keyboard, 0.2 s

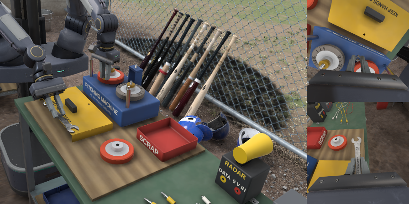R -260 608 913, 50 66 -56, -74 0 -67, 17. L -136 574 1174, 1 100 0, -84 0 55, 16. Base. Camera 736, 6 50 87, 99 -11 0

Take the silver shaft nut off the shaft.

R> x17 L> a7 f24 w1 e10 x16
